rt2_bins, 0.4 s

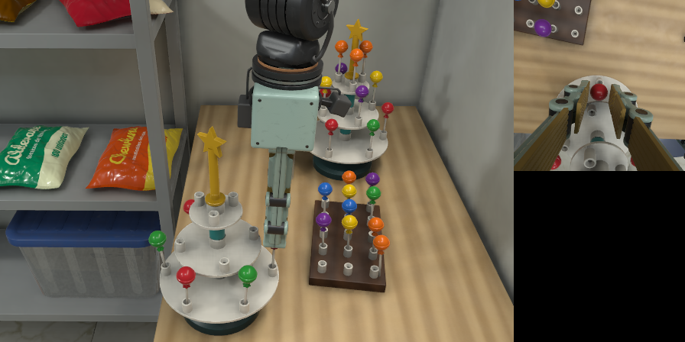R 674 -482 171, -6 4 -100, -100 5 6, 32. Base. Camera 63 -458 704, 82 1 -58, 1 -100 0

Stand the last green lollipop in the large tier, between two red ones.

0 153 100 148 124 125 91 208 128 128 128
